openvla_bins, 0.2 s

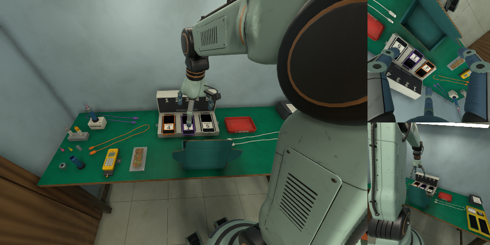R 37 -48 588, 0 67 74, -96 21 -19, 128, tips 0 -72 147, 63 36 147, -63 36 147. Base. Camera 720, 0 -67 -74

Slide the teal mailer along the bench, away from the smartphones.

143 132 135 127 158 161 204 128 132 128 122 125 128 134 125 128 128 128 128
